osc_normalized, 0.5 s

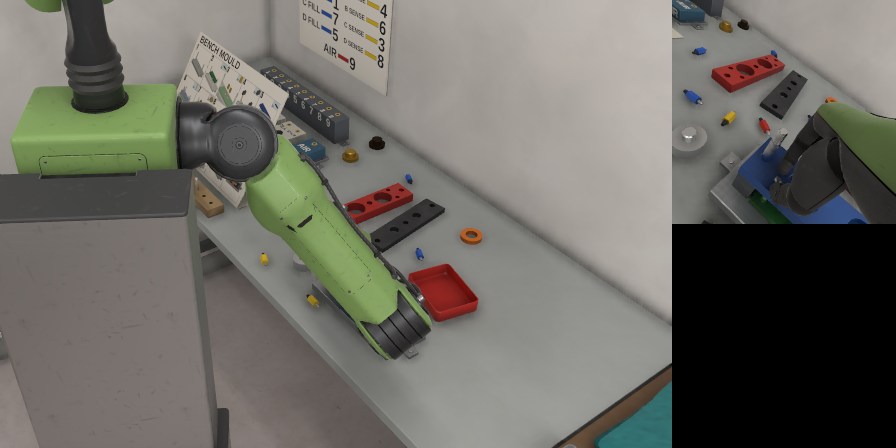R 351 -344 84, 10 8 -99, 72 -70 2, 3, tips 15 35 123, 15 61 125, 7 44 65, -10 43 58. Base. Camera -831 -205 1085, 79 -8 -60, -9 -100 2

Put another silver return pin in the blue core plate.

[0.001, 0.005, 0.081, 0.001, -0.003, -0.065, 0.85, 0.001, 0.030, -0.004, 0.001, -0.008, -0.001, -0.006, -0.001, 0.039, 0.000, -0.015, 0.035, 0.000, 0.000, 0.000]
